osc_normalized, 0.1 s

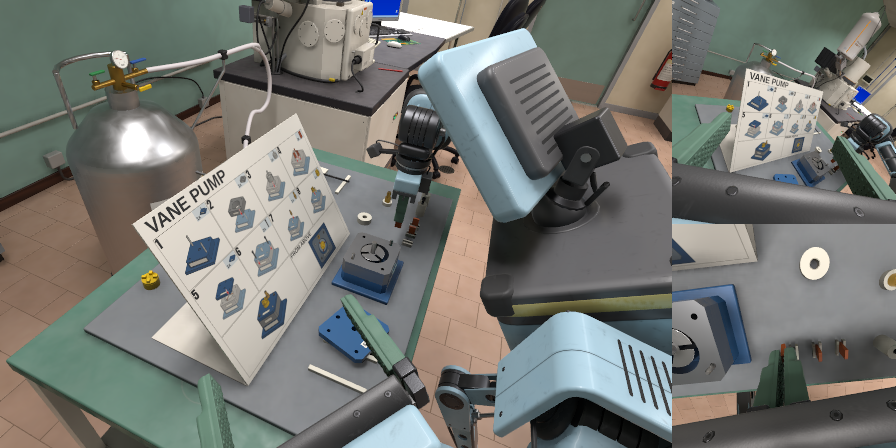R 395 -127 96, 0 0 -100, 10 -99 0, 4. L 389 416 331, 71 -68 -16, -62 -72 32, 110. Base. Camera 312 562 588, 25 -74 -62, -92 -38 9

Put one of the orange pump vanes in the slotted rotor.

[0.087, 0.087, 0.053, -0.001, 0.004, 0.086, 1.00, 0.000, 0.000, 0.000, 0.000, 0.000, 0.000, -1.00, 0.000, 0.000, 0.000]
